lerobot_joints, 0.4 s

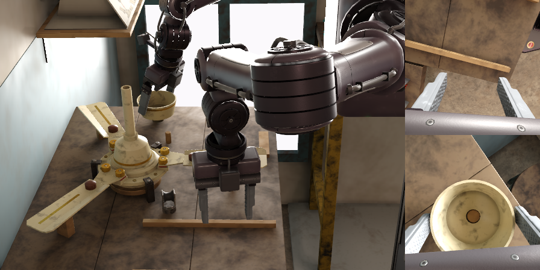R joints 60 65 -74 94 -66 -30 -39, 524 -384 57, 29 -17 -94, -50 -87 0, 110. L joints 114 58 -124 137 -72 -1 -95, 323 215 143, 0 0 -100, -98 -18 0, 67. Torso joints 754. Base. Camera 290 1168 861, 6 -86 -50, -100 -6 -3
{"right_j1.pos": 59.6, "right_j2.pos": 64.6, "right_j3.pos": -74.3, "right_j4.pos": 93.9, "right_j5.pos": -66.0, "right_j6.pos": -29.5, "right_j7.pos": -38.6, "right_grip.pos": 100, "left_j1.pos": 114.4, "left_j2.pos": 58.5, "left_j3.pos": -124.2, "left_j4.pos": 137.0, "left_j5.pos": -71.9, "left_j6.pos": -0.9, "left_j7.pos": -95.0, "left_grip.pos": 61, "t1.pos": 754.5, "forward.pos": 0.0, "left.pos": 0.0, "turn_left.pos": 0.0}

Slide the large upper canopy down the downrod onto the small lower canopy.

{"right_j1.pos": 59.6, "right_j2.pos": 64.6, "right_j3.pos": -74.3, "right_j4.pos": 93.9, "right_j5.pos": -66.0, "right_j6.pos": -29.5, "right_j7.pos": -38.5, "right_grip.pos": 82, "left_j1.pos": 114.4, "left_j2.pos": 58.5, "left_j3.pos": -124.2, "left_j4.pos": 137.0, "left_j5.pos": -71.9, "left_j6.pos": -0.9, "left_j7.pos": -95.0, "left_grip.pos": 61, "t1.pos": 754.5, "forward.pos": 0.0, "left.pos": 0.0, "turn_left.pos": 0.0}
